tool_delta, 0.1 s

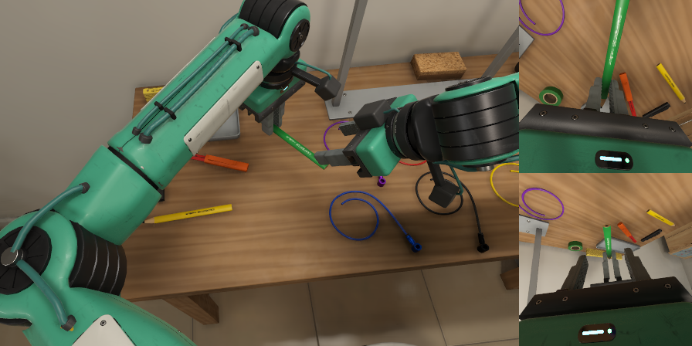R 108 438 300, -50 76 41, -64 0 -77, 59. L 10 492 380, 0 100 0, -69 0 -72, 13. Camera 617, -2 87 49, 100 2 0

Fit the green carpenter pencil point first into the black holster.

R500500500 L498494500501500492487
